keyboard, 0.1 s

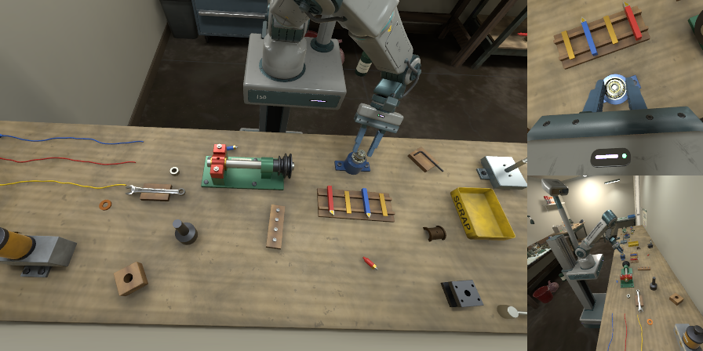R 313 565 398, -19 82 -54, -95 -1 32, 32. Camera 658, 3 88 48, 100 -4 0

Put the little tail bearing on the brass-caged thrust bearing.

> r1 i6 l2
